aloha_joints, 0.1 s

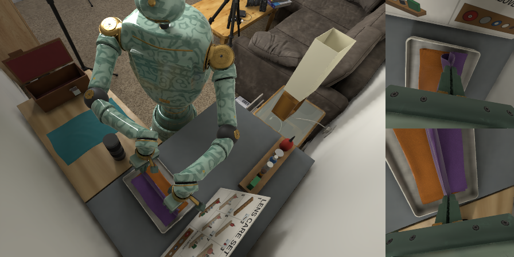R joints 82 -4 -80 71 96 -120 -128, 539 49 77, 21 -13 -97, 84 -49 25, 2. L joints 64 24 -37 73 85 -115 -57, 644 228 78, 22 -13 -97, 84 -48 26, 2. Torso joints 264. Base. Camera 796 297 935, -52 -10 -85, -29 96 6
[1.120, 0.423, -0.641, 1.276, 1.475, -2.002, -0.988, 0.02, 1.437, -0.069, -1.402, 1.238, 1.671, -2.089, -2.228, 0.02, 0.264, 0.000, 0.000, 0.000]

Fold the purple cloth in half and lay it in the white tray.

[1.039, 0.478, -0.632, 1.359, 1.469, -1.972, -0.992, 0.00, 1.395, -0.086, -1.435, 1.261, 1.634, -2.068, -2.189, 0.00, 0.264, 0.000, 0.000, 0.000]
